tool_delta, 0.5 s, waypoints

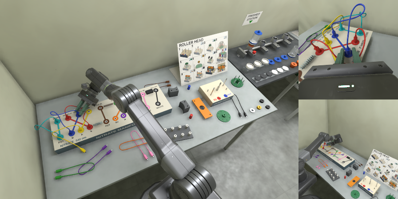R -363 931 597, -52 45 -73, -81 1 58, 24. Base. Camera 1009, 4 80 60, 100 -5 0

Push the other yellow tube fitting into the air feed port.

R557483447485485522500 B500500500
